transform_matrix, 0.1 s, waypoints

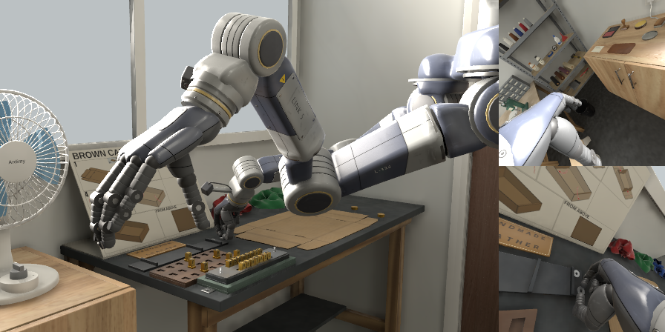R 602 -337 16, 1 -2 -100, 57 -82 2, 4, tips 18 33 106, 19 60 108, 6 44 68, -10 40 61, -21 40 55. L 522 456 264, 0 0 -100, -77 -64 0, 96, tips 15 12 123, 21 -106 124, 4 -106 125, -13 -107 122, -28 -104 102. Base. Camera 337 976 406, 15 -98 -13, -99 -15 1
right matrix: 0.820 0.572 0.012 0.602 0.572 -0.820 -0.017 -0.337 0.000 0.021 -1.000 0.016; gripper: 0.004; thumb: 0.018 0.033 0.106; index: 0.019 0.060 0.108; middle: 0.006 0.044 0.068; ring: -0.010 0.040 0.061; little: -0.021 0.040 0.055
left matrix: 0.642 -0.767 -0.001 0.522 -0.767 -0.642 0.002 0.456 -0.002 -0.001 -1.000 0.264; gripper: 0.096; thumb: 0.015 0.012 0.123; index: 0.021 -0.106 0.124; middle: 0.004 -0.106 0.125; ring: -0.013 -0.107 0.122; little: -0.028 -0.104 0.102
base: 0.000 0.000 0.000

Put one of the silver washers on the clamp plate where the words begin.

right matrix: 0.820 0.573 0.008 0.602 0.573 -0.820 -0.015 -0.337 -0.002 0.017 -1.000 0.019; gripper: 0.000; thumb: 0.018 0.036 0.104; index: 0.019 0.055 0.106; middle: 0.006 0.044 0.066; ring: -0.010 0.041 0.059; little: -0.021 0.041 0.053
left matrix: 0.640 -0.768 0.004 0.522 -0.768 -0.640 -0.003 0.456 0.005 -0.001 -1.000 0.264
